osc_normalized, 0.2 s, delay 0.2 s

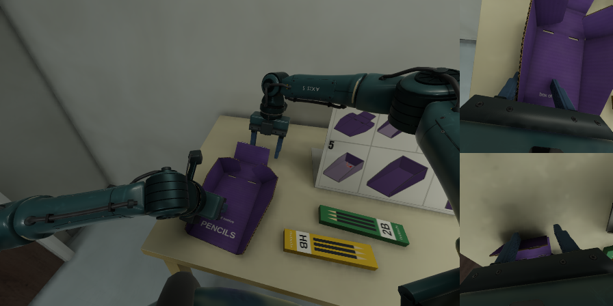R 549 -233 896, -15 9 -98, -57 -82 1, 68. L 403 -36 877, 44 -34 -83, -59 -81 2, 60. Base. Camera 111 -18 1287, 75 -17 -64, -22 -98 0

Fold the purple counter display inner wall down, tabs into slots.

[-0.081, -0.035, 0.028, 0.123, -0.048, -0.032, -0.24, 0.000, 0.000, 0.000, 0.000, 0.000, 0.000, -0.09, 0.000, 0.000, 0.000]
